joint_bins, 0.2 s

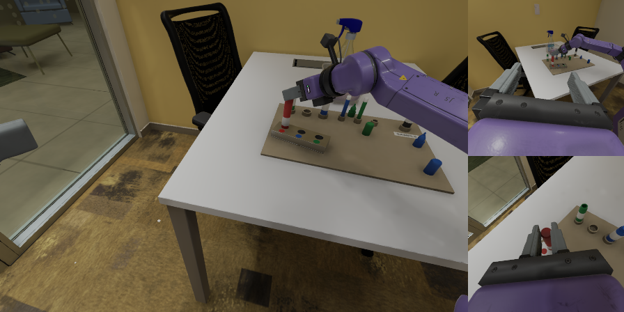R joints 136 70 60 98 80 53 1, 641 -343 861, 81 23 -53, 27 -96 0, 22. L joints 121 87 109 134 111 43 -16, 376 139 1025, 57 -82 -8, -81 -55 -20, 94. Torso joints 401. Base. Camera 130 -24 1127, 73 -22 -64, -29 -96 0

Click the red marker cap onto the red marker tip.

128 127 128 127 129 128 128 0 128 128 128 128 128 128 128 255 128 128 128 128
